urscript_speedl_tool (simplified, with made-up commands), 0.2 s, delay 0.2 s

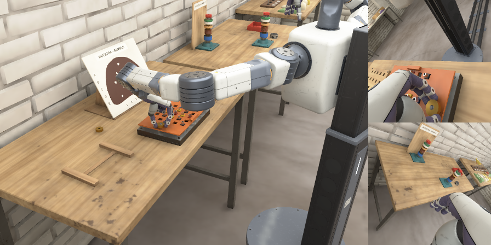R 513 399 1740, 0 100 0, -24 0 97, 96, tips 15 -12 123, 21 106 124, 4 106 125, -13 107 122, -28 104 102. L -82 664 1171, -1 100 0, -94 -1 -35, 21, tips 15 -27 124, 25 -62 126, 6 -63 125, -10 -42 56, -22 -41 51. Base. Camera 726, 0 49 87, 100 0 0

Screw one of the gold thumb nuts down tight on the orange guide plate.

right: speedl(in_tool([0.000, 0.000, 0.000, 0.00, 0.00, 0.00]), a=5)
right: rq_move(0)
right: set_thumb([0.000, 0.000, 0.000])
right: set_index([0.000, 0.000, 0.000])
right: set_middle([0.000, 0.000, 0.000])
right: set_ring([0.000, 0.000, 0.000])
right: set_little([0.000, 0.000, 0.000])
left: speedl(in_tool([0.005, 0.004, 0.001, -0.02, 0.01, 2.12]), a=5)
left: rq_move(238)
left: set_thumb([0.000, 0.011, 0.005])
left: set_index([0.000, 0.000, 0.000])
left: set_middle([0.004, -0.013, 0.002])
left: set_ring([0.000, 0.000, 0.000])
left: set_little([0.000, 0.000, 0.000])
set_base([0.000, 0.000, 0.00])
